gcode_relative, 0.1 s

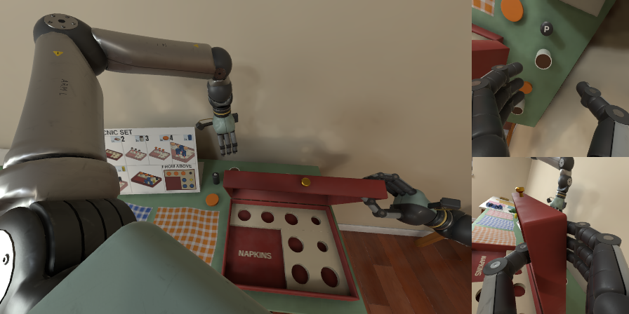R 530 -127 291, -12 98 14, 92 5 40, 27, tips 0 -22 144, 23 22 146, 0 22 147, -23 22 146. L 538 345 231, 6 0 -100, 68 73 4, 74, tips 0 47 145, 23 -45 147, 0 -45 147, -23 -45 147. Base. Head 32 46. Camera 124 42 682, 59 37 -72, 52 -85 0

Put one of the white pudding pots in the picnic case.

T1 G91 G1 X-0.6 Y-0.1 Z0.0 A0.0 B0.0 C0.0 S26.2
T1 M100 (thumb) 0.0 -1.1 -1.0
T2 G91 G1 X2.2 Y-3.7 Z-13.8 A-0.1 B0.5 C3.6 S75.1
